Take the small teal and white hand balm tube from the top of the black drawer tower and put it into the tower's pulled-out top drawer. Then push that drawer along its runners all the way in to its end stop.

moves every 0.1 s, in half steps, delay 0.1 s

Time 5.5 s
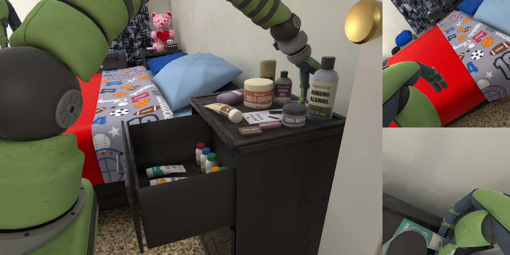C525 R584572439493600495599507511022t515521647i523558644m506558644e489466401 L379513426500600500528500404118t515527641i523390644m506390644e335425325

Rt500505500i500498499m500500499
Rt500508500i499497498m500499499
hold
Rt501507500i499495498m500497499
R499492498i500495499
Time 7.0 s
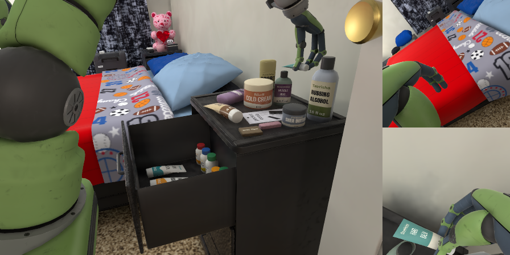C525 R571539443495600493595507530020t515523647i523558644m506558643e480447387 L379513426500600500528500404118t515527641i523390644m506390644e335425325

R352504500497450499500
R349518500498450501500
R348524498500450500500e458448436
R348524498500450500500e462456440
R348524498500450500500
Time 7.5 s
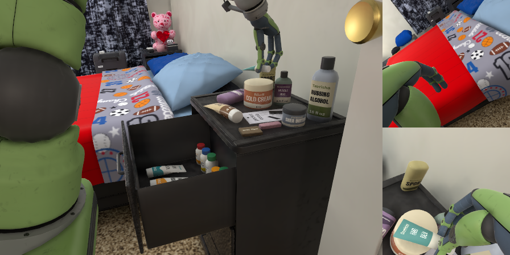C525 R545542443498600491581506558020t515523647i523558644m506558643e470434373 L379513426500600500528500404118t515527641i523390644m506390644e335425325

R349526500498450501500
R352532500498450501500
R354540501500448500500
R359550501500448500500
R364562503500448500500
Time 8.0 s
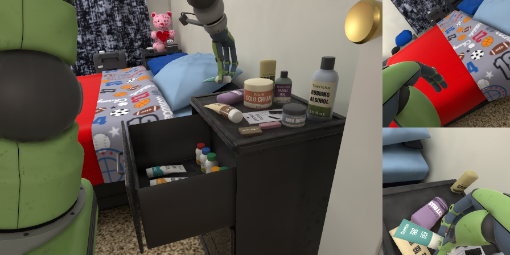C525 R515550444502600491556506583020t515523647i523558644m506558643e464429366 L379513426500600500528500404118t515527641i523390644m506390644e335425325

R369574505500450500500
R382588508500450500500
R395604508500450500500
R417618511500452500500
R439630512500456500500
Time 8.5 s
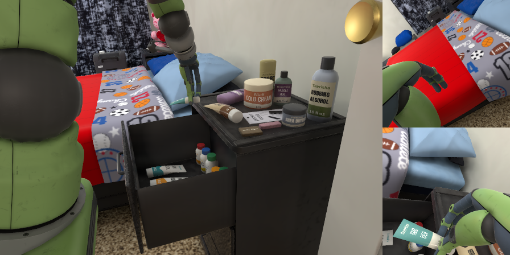C525 R492568446507599491524507597020t515523647i523558644m506558643e463433375 L379513426500600500528500404118t515527641i523390644m506390644e335425325

R460638513500460500500
R477644513500464500500e516594621
R489646514501468502500e516608621
R496648515501470502500
R499648516501470502500
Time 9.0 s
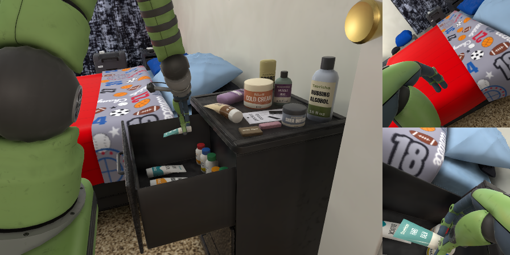C525 R487597450509599493499507600020t515523647i523558644m506558643e466452398 L379513426500600500528500404118t515527641i523390644m506390644e335425325

R499648516500470500500
R500646513500470500500
R502642513500474500500e510636577
R505626511500480500500
R508602507
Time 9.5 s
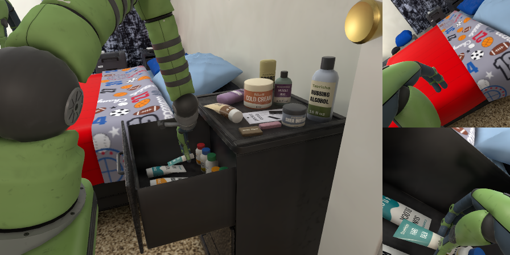C525 R488627453510599494480508598020t515523647i523558644m506558643e469479416 L379514426500600500528500404118t515527641i523390644m506390644e335425325

R506572504
R504550500
R502532499
hold
hold
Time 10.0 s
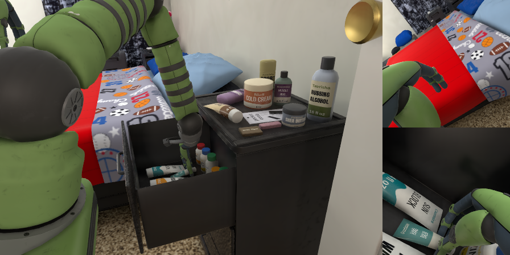C525 R489638453510599494477508597020t515523647i523558644m506559644e470490420 L379513426500600500528500404118t515527641i523390644m506390644e335425325

hold
Rt501505501i499496499m500498500
Rt500502500i500499500m500499500
Rt500499500i500501500m500501500
Rt500499500i500502500m500502500
Rt500499500i500503500m500503500
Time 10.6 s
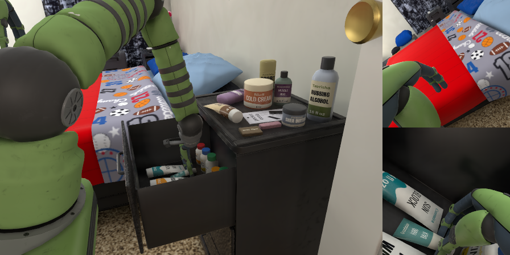C525 R489638453510599494477508597022t515521647i523558644m506559644e470490420 L379513426500600500528500404118t515527641i523390644m506390644e335425325

Rt500498500i500503500m500503500
Rt500495500i500507501m500504500
Ri500507501
Rt500498500i500507501m500502500
Ri500506501
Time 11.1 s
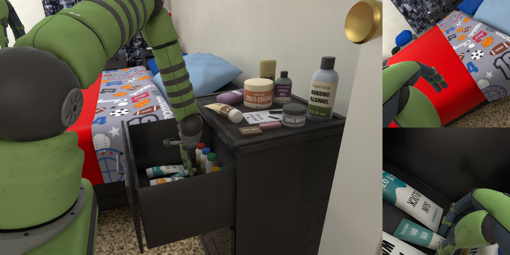C525 R489638453510599494477508597032t515516647i523563643m506564644e470490420 L379513426500600500528500404118t515527641i523390644m506390644e335425325

hold
Ri501505501e522500494
Re544496485
Re565494478
Re571492472
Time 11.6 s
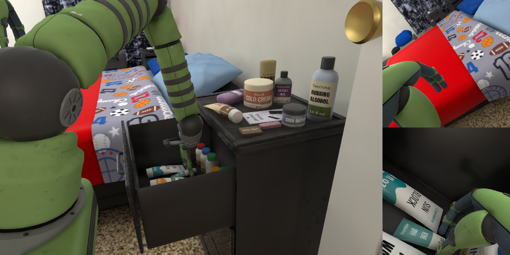C525 R489638453510599495477508597034t515517647i523566643m506565644e475489418 L379513426500600500528500404118t515527641i523390644m506390644e335425325

Re571498472
R500498500e568498472
R497488499i500503502e549492477
R497472499
R488442497502498499500i500502501
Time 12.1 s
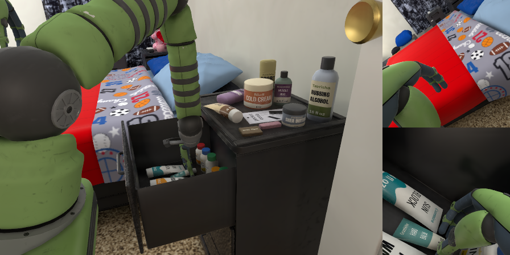C525 R489636454510599494477508597035t515517647i523569645m506565644e487487413 L379514426500600500528500404118t515527641i523390644m506390644e335425325

R476412496501496497500i500498499
R452390492500490496500i500497499
R430382489501486493500i500497499
R413382486500484491500
R407382483499482489500
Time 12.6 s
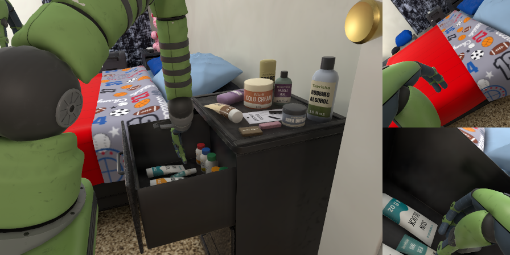C525 R480618452514599496471508596033t515517647i523565644m506565644e479468407 L379513426500600500528500404118t515527641i523390644m506390644e335425325

R404382484499482489500
R404382484501482488500
R400388482501480488500
R395392480501480488500
R389400478499480489500
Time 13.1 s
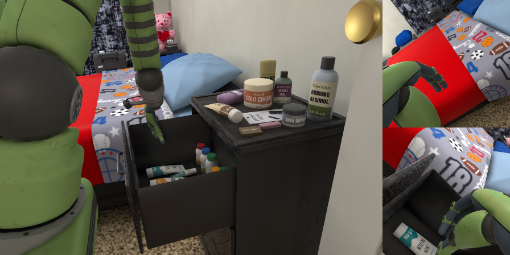C525 R458593449523597499458510590033t515517647i523565644m506565644e462448395 L379513426500600500528500404118t515527641i523390644m506390644e335425325

R381408475498478487500
R374420474500476487500
R367436473501474484500
R366476471502470481500
R372518473501464479500
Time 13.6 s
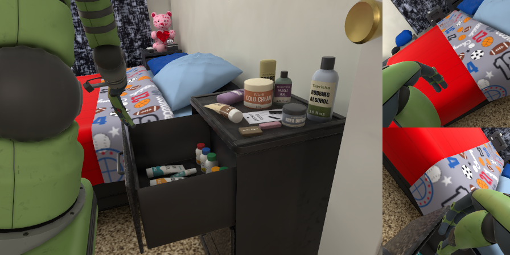C525 R436580445531595504446514583033t515517647i523565644m506565644e440437383 L379513426500600500528500404118t515527641i523390644m506390644e335425325

R398564478501464479500
R433590486502466481500
R482578495500476487500
R525548506
R559518516
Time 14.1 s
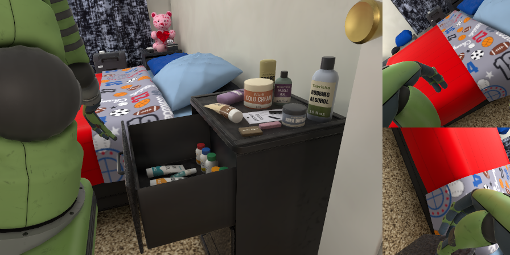C525 R426593443541591512432521570033t515517647i523565644m506565644e420446390 L379513426500600500528500404118t515527641i523390644m506390644e335425325

R579504522
R601500529
R623500534
R638500538t496498500
R643498540
